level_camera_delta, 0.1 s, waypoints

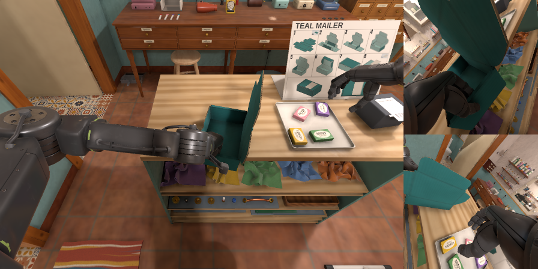R 351 310 367, -4 100 6, -56 -7 82, 42, tips 13 12 105, 17 67 105, 3 66 105, -11 67 102, -23 68 92. L 38 491 326, 3 100 6, -47 6 -88, 7, tips 13 -26 105, 18 -46 106, 3 -45 105, -11 -43 103, -24 -44 92. Base. Head 0 50. Camera 1376, 0 77 64, 100 0 0

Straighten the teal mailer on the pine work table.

R501500500500501500501t500500500i500499501l500499500 L500500500500500500493t503471488i498519492m501505497r500506499l500503500 B500500500 E499500
